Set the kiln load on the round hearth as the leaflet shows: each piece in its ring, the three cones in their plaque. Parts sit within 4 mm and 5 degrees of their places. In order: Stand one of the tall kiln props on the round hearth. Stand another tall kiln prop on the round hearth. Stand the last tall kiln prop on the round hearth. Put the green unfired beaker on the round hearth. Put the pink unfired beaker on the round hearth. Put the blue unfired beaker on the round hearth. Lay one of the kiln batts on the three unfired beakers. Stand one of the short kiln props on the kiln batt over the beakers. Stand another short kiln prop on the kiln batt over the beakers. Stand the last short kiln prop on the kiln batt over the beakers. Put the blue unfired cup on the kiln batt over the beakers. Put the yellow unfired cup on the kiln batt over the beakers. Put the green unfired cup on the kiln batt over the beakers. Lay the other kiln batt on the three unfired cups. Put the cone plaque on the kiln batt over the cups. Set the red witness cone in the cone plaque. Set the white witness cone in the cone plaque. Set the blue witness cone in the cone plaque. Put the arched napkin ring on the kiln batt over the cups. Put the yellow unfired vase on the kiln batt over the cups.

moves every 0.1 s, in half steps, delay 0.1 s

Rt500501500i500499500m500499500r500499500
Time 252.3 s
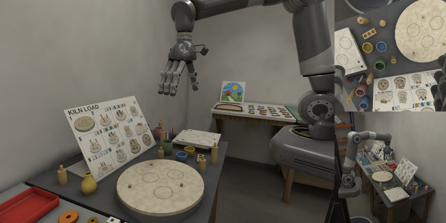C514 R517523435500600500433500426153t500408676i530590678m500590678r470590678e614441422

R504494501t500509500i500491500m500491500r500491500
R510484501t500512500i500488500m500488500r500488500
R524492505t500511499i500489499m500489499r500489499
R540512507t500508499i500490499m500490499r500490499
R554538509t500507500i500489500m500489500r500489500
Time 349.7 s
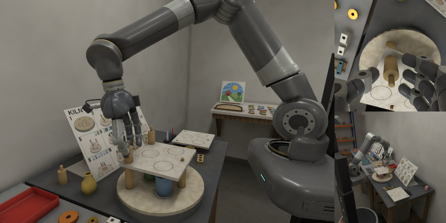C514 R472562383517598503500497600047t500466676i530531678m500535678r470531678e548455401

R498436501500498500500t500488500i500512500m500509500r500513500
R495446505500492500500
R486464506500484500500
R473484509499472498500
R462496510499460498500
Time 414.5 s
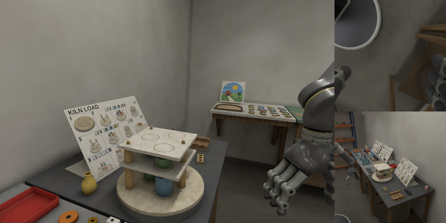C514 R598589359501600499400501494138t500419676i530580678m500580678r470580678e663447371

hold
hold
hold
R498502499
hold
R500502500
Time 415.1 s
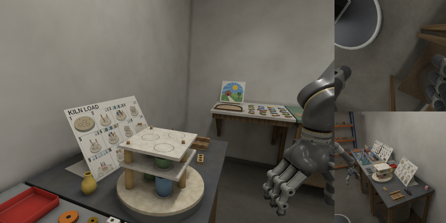C514 R597589359502600499400502494138t500419676i530580678m500580678r470580678e662448371

hold
hold
hold
B505500498
B514500494
B525500490
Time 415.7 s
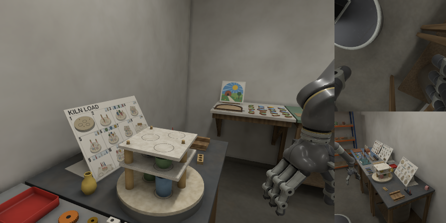C514 R597589360501600500400501495138t500419676i530580678m500580678r470580678e662448371

B534500486
B543499482
B550499478
B557499477
B561499476
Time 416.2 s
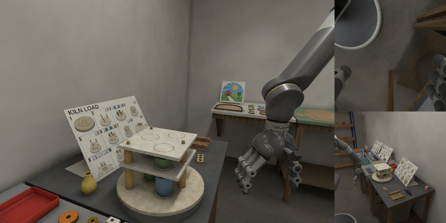C514 R581590381501600499400501501138t500419676i530580678m500580678r470580678e649448386

B565498474
B566498473
B567498474
B565498475
B562498476
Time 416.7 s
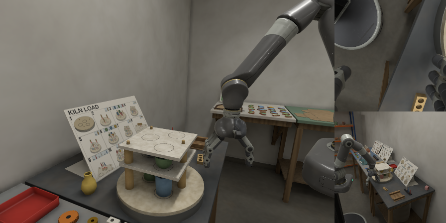C514 R560590416501600499401502511138t500419676i530580678m500580678r470580678e628448414

B557499478
B551499481
B543499482
B535499486
B525499491
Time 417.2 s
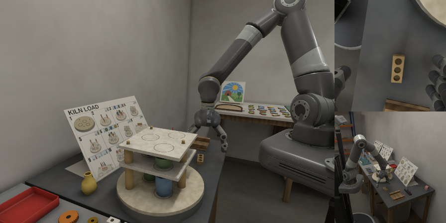C514 R545590445502600499402502519138t500419676i530580678m500580678r470580678e612448439

B515500495
hold
hold
hold
hold
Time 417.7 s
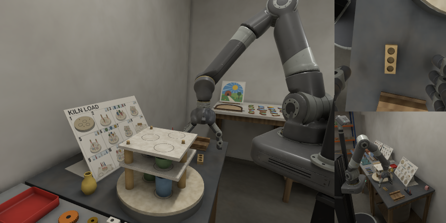C514 R543590450501600499402502520138t500419676i530580678m500580678r470580678e608448445

B500500500
Rt500499500i500503499m500501500r500503499
Rt500496500i500513496m500504500r500512497
Rt500493501i500531488m500507500r500529490
Rt500492501i500533486m500509500r500532487
Rt500496501i500531482r500531483
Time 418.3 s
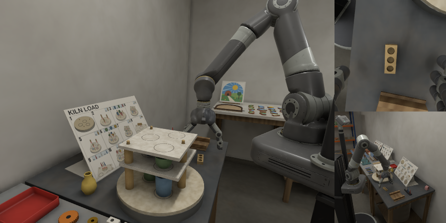C514 R543590450501600499402502520146t500415676i530593675m500584678r470592675e608448445

Rt500495500i500518488r500519487
Rt500497499r500511492
Ri500504497
Rt500501500m500499500
R501504498t500509500m500491500
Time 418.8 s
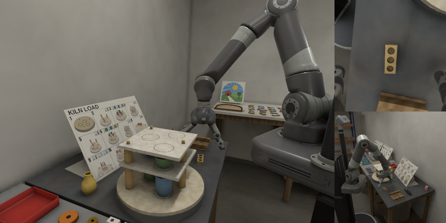C514 R543590450501600499402501520153t500408676i530625657m500590678r470625657e608448445

R499512498t500512500m500488500
R499524498501500502500m500489499
R499536496t500508499m500490499
R501536496t500507499m500489500
R501528498t500507499m500488500
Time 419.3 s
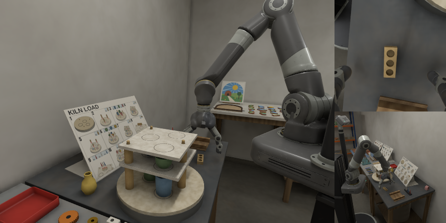C514 R543595449500600500402500521132t500420676i530625657m500576678r470623658e605449448

R500516500501498502500t500507499m500487500
R501506498t500507500m500488500
Rt500508500m500488500
Rt500508500m500488500
Rt500509500m500488500
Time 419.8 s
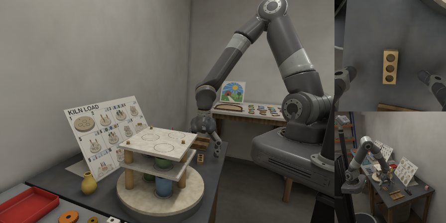C514 R543599449499600500402499520104t500430676i530625657m500557678r470623658e603451450

Rt500509500m500488500
Rt500510500m500488500
Rt500510500m500488500
Rt500510500m500489500
Rt500510500m500495500
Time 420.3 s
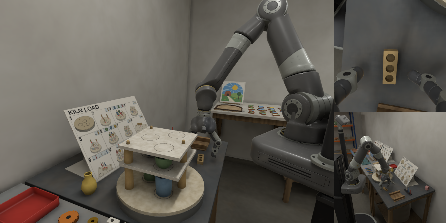C514 R543599449499600500402499520074t500443676i530625657m500540678r470623658e603451450

Rt500512500m500496500
Rt500512500
Rt500512500
Rt500501500m500497500
Rt500506499i500496503m500488497r500499500
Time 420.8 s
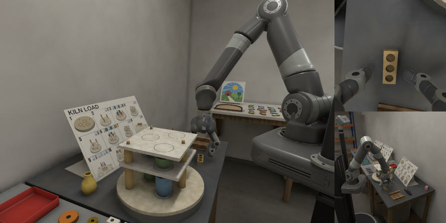C514 R543599449499600500402499520052t500458676i530625657m500533678r470623658e603451450

Rt500505500i500499500m500501500r500502498
R500496500t500505500i500501499m500503501
R499490502t500504500r500503497
R499490502501502498500r500505496
R499502502m500501500
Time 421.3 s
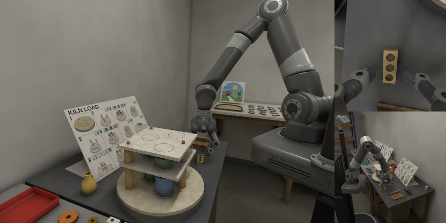C514 R543598449499600500402499520045t500464676i530625657m500532678r470621660e603451449

R500510500
R500508500
Rr500502498
hold
hold
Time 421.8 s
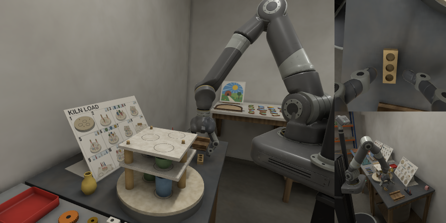C514 R542599449500600500402500521045t500465676i530625656m500532678r470623659e602451450

R500506500
R501514498r500503497
R501520498
R500522500499498502500
R500520500
R502514499
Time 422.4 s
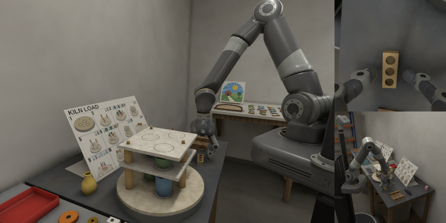C514 R542603449500600500402500520045t500465676i530625656m500532678r470623659e600453452

R500506500
hold
hold
hold
Rt500508500m500491500r500502498
Rt500512500m500487500
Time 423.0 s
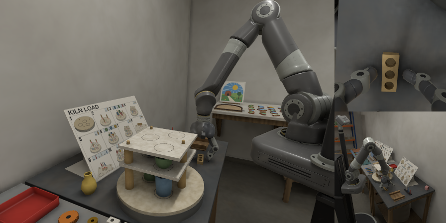C514 R542605449499600500402500520044t500465676i530625656m500532678r470622659e598454453

Rt500512500m500487500
Rt500510500m500494500
Rt500501500m500498499
Rt500503499i500497503m500492497r500502498
Rt500506497i500493506m500485494r500498502
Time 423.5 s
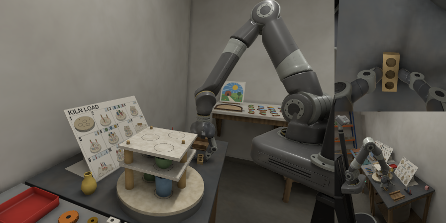C514 R543605449499600500402499520025t500475676i530625656m500523679r470621660e598454453

Rt500509497i500493506m500483494r500494505
Rt500509496i500492506m500485494r500492506
Rt500510497i500492506m500484495r500491506
Ri500492506r500493505
Ri500492505r500492505
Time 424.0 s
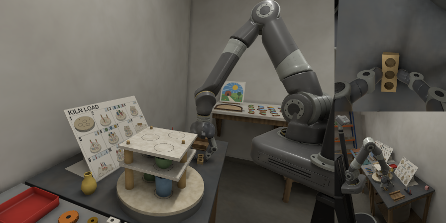C514 R543605449499600500402500520023t500475676i530614665m500521678r470611668e598454453

Ri500492505r500492505
R500490500i500492505
R500474500i500492505r500495503
R499450498i500492505r500496502
R495426495
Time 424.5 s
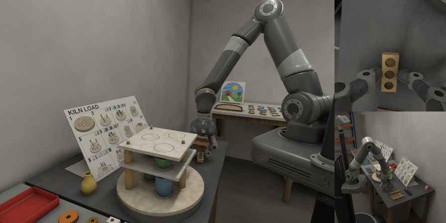C514 R542601449499600500402499520023t500475676i530602673m500521678r470602673e600452451

R487404488500502500500e551464444
R477390479498504499500i500499500r500497501
R467388468499504498500
R457392459499504498500r500497501
R448400450498506499500i500498501r500497501
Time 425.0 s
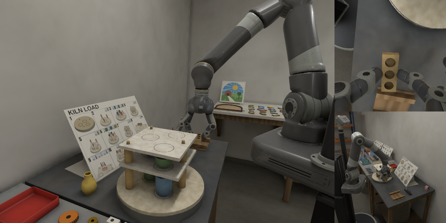C514 R536573443499600501402499522023t500475676i530598675m500521678r470597675e612442433

R439408443498506499500
R433416435498506499500
R428424430498506499500
R426436429498506499500e467516551
R426448431498506499500e452522561
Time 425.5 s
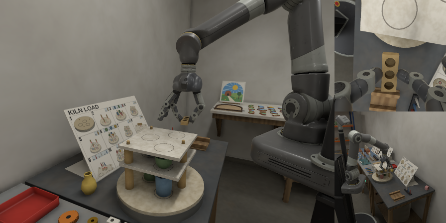C514 R519550426499600500404499528023t500475676i530596676m500521678r470595676e611440422

R425460433498508499500e439524547
R428472430500508500500e430526534
R430480431500506500500
R429496434499506502500
R431516435499506502500
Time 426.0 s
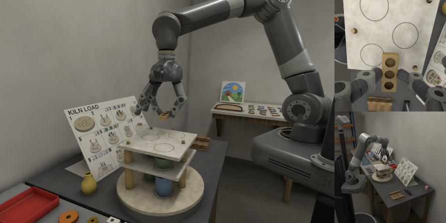C514 R499541408500600500406500534023t500475676i530596676m500521678r470595676e593447433

R446534448499506502500
R466546467499504502500
R485544486
R497534497
R500518500
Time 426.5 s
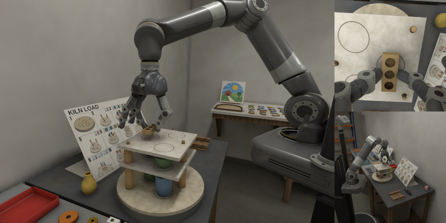C514 R488551397501600500407500538023t500475676i530596676m500521678r470595676e576455434

R502506501
hold
hold
R499504502
R499508502
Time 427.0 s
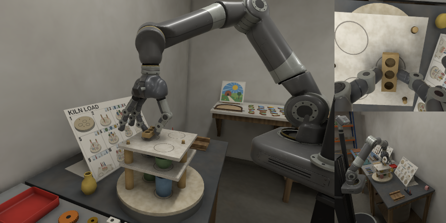C514 R488553397500600500407500538023t500475676i530596676m500521678r470595676e576455435

R501510502499500502500
R501510502
R502508501
R499506502
hold
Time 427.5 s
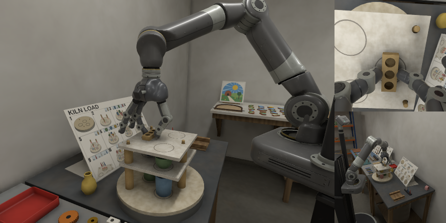C514 R488555398499600500407499538023t500475676i530596676m500521678r470595676e576456435

R500500500
hold
R500500500
Rt500508498m500488496
Rt500503499m500496499
Rt500499500m500501500
Rt500498500m500502500
R500500500500502500500t500497500m500503500
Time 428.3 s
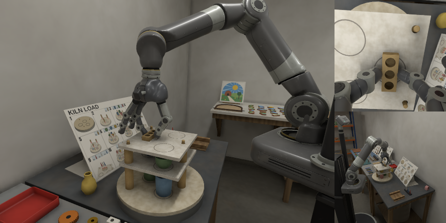C514 R488556398499600500407499538026t500474676i530596676m500522679r470595676e575456435

Rt500496500m500504500
R500496500t500489500i500514492m500511500r500514493
R500482500500498500500t500492500i500517490r500520489
R501470502t500495500i500516490r500522486e512494501
R505466520i500516489m500502499r500515489e519490505
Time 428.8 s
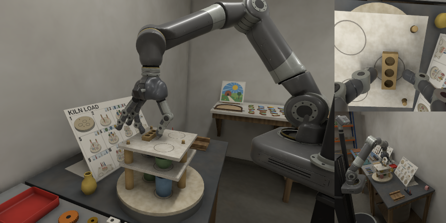C514 R488553398499600500407499538045t500465676i530609669m500533679r470610669e576455435

R508468544i500513490r500511491e527488508
R514476575i500510492e537488517
R519490601500500500500r500504496e541490526
R523502617i500504496r500502498e541492530
R522508620e535498531
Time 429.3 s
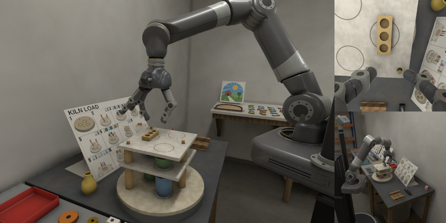C514 R492547417498600500407498538046t500464676i530622660m500533678r470623658e584452439

R522514620e530502533
R522518620i500505496r500501500e525506536
R524522623e521510537
R522526620i500503497e518514538
R523528619e514518539
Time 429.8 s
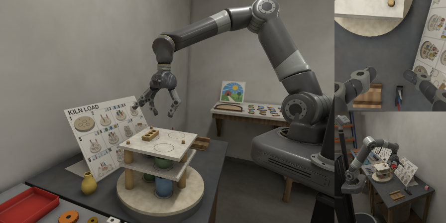C514 R498552451498600499407499538046t500464676i530625657m500533678r470625656e593453448

R523530619e511522543
R523532619e510526544
R521534618e506528545
R521538616e504532547
R521542616e503538549
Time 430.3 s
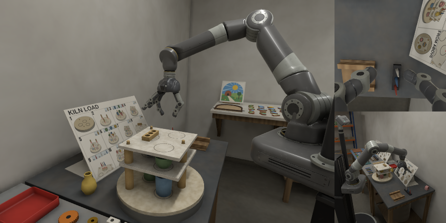C514 R504561483499600499407499538046t500464676i530625657m500533678r470625657e596460461

R520548614e501542548
R519552609504502501500e499544548
R519556597
R516556583
R512554561
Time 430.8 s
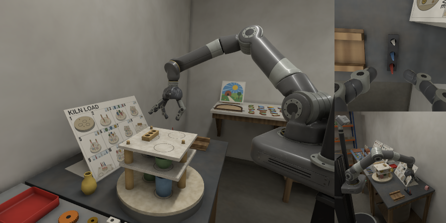C514 R510575513499600500408499538046t500464676i530625657m500533678r470625657e596472474

R507550541
R502540521
R502528509
R501514502
hold
